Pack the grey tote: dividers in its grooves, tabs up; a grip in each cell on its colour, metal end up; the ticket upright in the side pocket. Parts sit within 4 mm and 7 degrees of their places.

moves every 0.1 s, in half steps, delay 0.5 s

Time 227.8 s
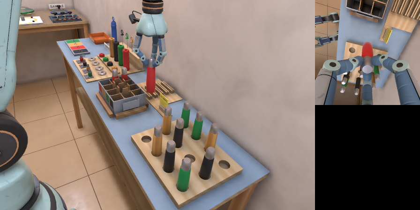C535 R495574415501600499596499527018t500483645i515508646m485508645e439490351

R419512576
R420514573
R422520573
R430524565
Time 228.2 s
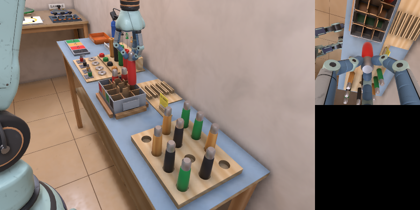C535 R477576431501600499596499527018t500483645i515508646m485508645e438491356

R449528548
R473526525
R490514508
hold
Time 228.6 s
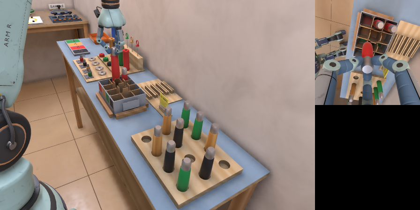C535 R459578447501600500596499527018t500483645i515508646m485508645e436494365

R500500500
hold
R500504500
R500524500501500502500
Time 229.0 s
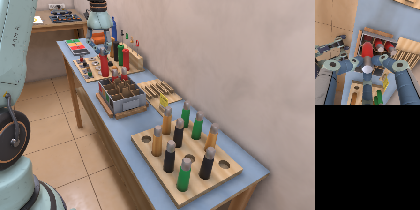C535 R447584457501600500596499527018t500483645i515508646m485508645e434499374

R500548500503500503500
R501572502
R500588500
R500580500
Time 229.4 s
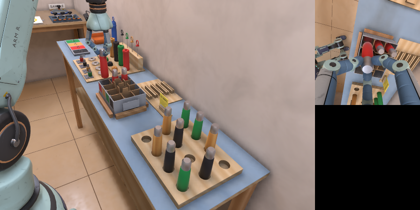C535 R447585458500600500596500527018t500483645i515508646m485508645e434499374

R502562499500500500500
R502538499
R500522500t500513494i483490490m517490491
Rt500504498i494496497m506497497
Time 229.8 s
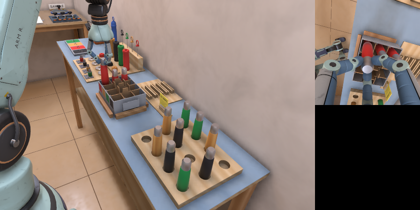C535 R447597458499600501596501527018t500483645i515508646m485508645e435500376

Rt500499500i501500500m499500500
Rt500497500i503502500m497502500
Rt500496500i503502500m497502500
hold
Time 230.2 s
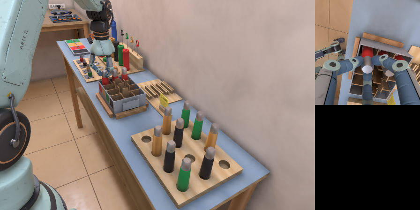C535 R447609458499600501596501527018t500483645i515508646m485508645e436504381

Rt500499500i503502500m498501500
Rt500499500m498501500
Rt500498500
Rt500498501
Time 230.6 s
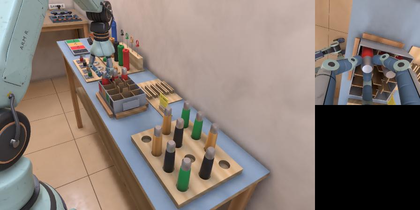C535 R447609458499600501596501527024t500480646i517509646m483510646e436504381

Rm499501501
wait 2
R500486500t500501500m501499500
R505468496m501500500
R522450477
R542446457
R559456440
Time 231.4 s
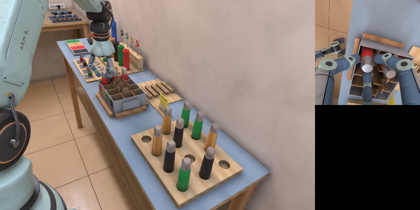C535 R447609458499600501596501527032t500476647i520511646m479512647e436504381

R569474431497500499500
R574486427
R576494428
R577500426
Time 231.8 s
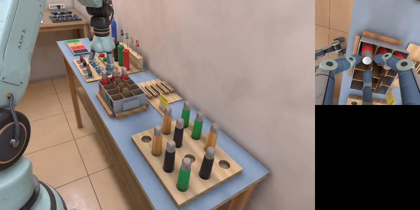C535 R449603456499600501596501527031t500477647i520511646m480512647e436502378

R574504427
R575506424
R576506426
R576506426
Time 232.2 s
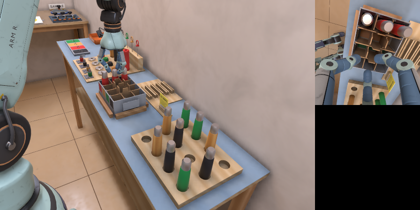C535 R463596442499600501596501527031t500477647i520511646m480512647e439496367

R576506426
R574506427
R574506427
R572508429
